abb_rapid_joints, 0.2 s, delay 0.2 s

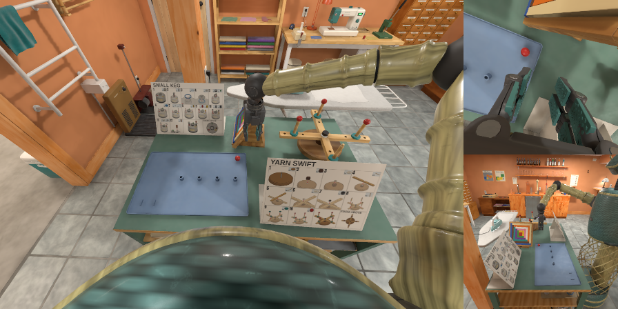R joints 111 30 61 106 103 69 -118, 708 -54 1014, -1 -1 -100, 11 -99 1, 41. Torso joints 720. Base. Head 3 50. Camera 127 4 1564, 64 4 -77, 6 -100 0
MoveAbsJ [111.0,30.1,60.6,105.9,103.4,68.8,-117.7], vmax, fine, tool0;
g_MoveTo 41.2;
Set_torso [719.9];
Set_base [0.0,0.0,0.0];
Set_head [3.3,50.1];

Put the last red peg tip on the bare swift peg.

MoveAbsJ [104.6,23.2,59.7,100.6,99.7,64.1,-118.9], vmax, fine, tool0;
